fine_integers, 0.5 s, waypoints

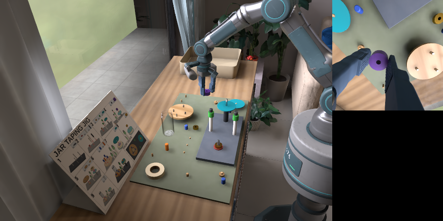R 490 -370 117, 1 -1 -100, 94 33 1, 36. Base. Camera 677 841 856, 1 -82 -57, -100 4 -8
48997,-36997,11665,18061,25556,30,3569,0,0,0

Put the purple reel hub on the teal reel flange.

41957,-23134,18454,18127,25648,79,2634,-1,-2,-1
